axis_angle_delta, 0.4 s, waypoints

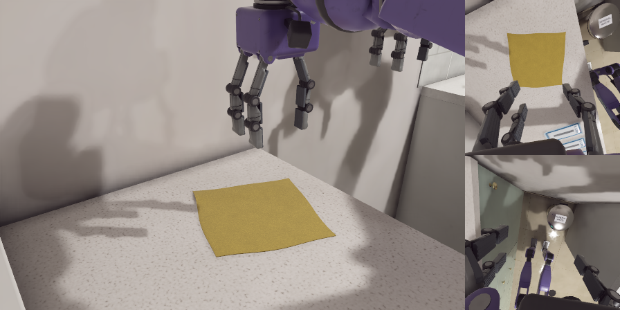R 569 53 1072, 0 0 -100, 0 -100 0, 128. L 487 511 1059, -1 -2 -100, -17 -98 3, 82. Camera 66 898 1275, 73 -53 -43, -59 -81 0

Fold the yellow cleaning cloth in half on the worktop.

right position: 0.0 0.0 -0.1; rotation: -0.42 0.91 0.06 0.1
left position: 5.2 5.5 -7.0; rotation: 0.01 -0.06 -1.00 6.6; gripper: 5.8
